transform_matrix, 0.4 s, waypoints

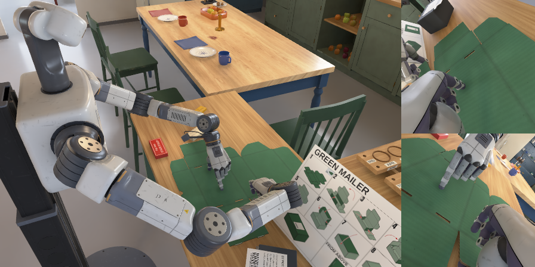R 596 -187 793, 1 21 -98, 3 98 21, 28, tips 16 17 107, 16 77 107, 6 43 74, -10 40 66, -21 39 60. L 506 -21 793, 1 1 -100, 0 100 1, 71, tips 15 12 123, 15 -106 124, 6 -44 74, -10 -40 66, -21 -39 60. Base. Camera 123 -854 1700, 29 74 -60, 93 -38 -2
right matrix: -1.000 0.030 0.007 0.596 0.031 0.978 0.205 -0.187 -0.001 0.206 -0.979 0.793; gripper: 0.028; thumb: 0.016 0.017 0.107; index: 0.016 0.077 0.107; middle: 0.006 0.043 0.074; ring: -0.010 0.040 0.066; little: -0.021 0.039 0.060
left matrix: -1.000 0.001 0.011 0.506 0.001 1.000 0.010 -0.021 -0.011 0.010 -1.000 0.793; gripper: 0.071; thumb: 0.015 0.012 0.123; index: 0.015 -0.106 0.124; middle: 0.006 -0.044 0.074; ring: -0.010 -0.040 0.066; little: -0.021 -0.039 0.060
base: 0.000 0.000 0.000

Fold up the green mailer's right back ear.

right matrix: -0.999 0.032 0.006 0.615 0.032 0.978 0.206 -0.146 0.000 0.206 -0.979 0.826; index: 0.015 0.077 0.107; middle: 0.006 0.044 0.075; ring: -0.010 0.041 0.067
left matrix: -1.000 -0.002 0.004 0.506 -0.002 0.999 0.038 -0.020 -0.004 0.038 -0.999 0.782; gripper: 0.068; thumb: 0.016 0.009 0.124; index: 0.015 -0.105 0.124; middle: 0.007 -0.043 0.075; little: -0.021 -0.038 0.059
